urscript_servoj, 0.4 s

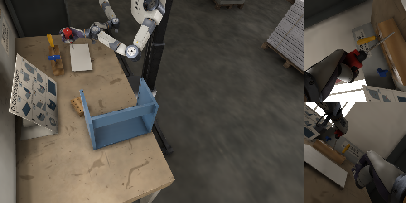R joints 51 38 -111 123 -43 -92 106, 459 -84 972, 71 6 -71, 70 6 71, 0, tips 21 44 80, 17 48 124, 6 43 74, -10 40 66, -22 39 60. L joints 42 31 -61 100 -25 -46 6, 684 113 1065, 87 40 -28, -46 87 -19, 1, tips 13 -36 121, 20 -56 123, 5 -47 121, -12 -50 120, -27 -83 109. Torso joints 817. Base. Camera 710 1360 1888, -37 -53 -76, -90 40 16
servoj([0.8979, 0.6590, -1.9420, 2.1450, -0.7590, -1.6046, 1.8521]) # right
rq_move(255) # right
set_thumb([0.021, 0.044, 0.080]) # right
set_index([0.017, 0.048, 0.124]) # right
set_middle([0.006, 0.043, 0.074]) # right
set_ring([-0.010, 0.040, 0.066]) # right
set_little([-0.022, 0.039, 0.060]) # right
servoj([0.7281, 0.5450, -1.0688, 1.7384, -0.4438, -0.7975, 0.0977]) # left
rq_move(253) # left
set_thumb([0.013, -0.036, 0.121]) # left
set_index([0.020, -0.056, 0.123]) # left
set_middle([0.005, -0.047, 0.121]) # left
set_ring([-0.012, -0.050, 0.120]) # left
set_little([-0.027, -0.083, 0.109]) # left
set_torso([0.817])
set_base([0.000, 0.000, 0.0000])

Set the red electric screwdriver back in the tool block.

servoj([0.8988, 0.6602, -1.9419, 2.1488, -0.7590, -1.6055, 1.8505]) # right
set_index([0.017, 0.048, 0.125]) # right
set_middle([0.006, 0.043, 0.075]) # right
set_ring([-0.010, 0.040, 0.067]) # right
servoj([0.9703, 0.5033, -1.1884, 1.4374, -0.3599, -0.4584, -0.0330]) # left
rq_move(255) # left
set_thumb([0.014, -0.061, 0.111]) # left
set_index([0.021, -0.043, 0.118]) # left
set_middle([0.005, -0.046, 0.121]) # left
set_ring([-0.012, -0.049, 0.120]) # left
set_little([-0.027, -0.081, 0.109]) # left
set_torso([0.816])
set_base([0.000, 0.000, 0.0001])
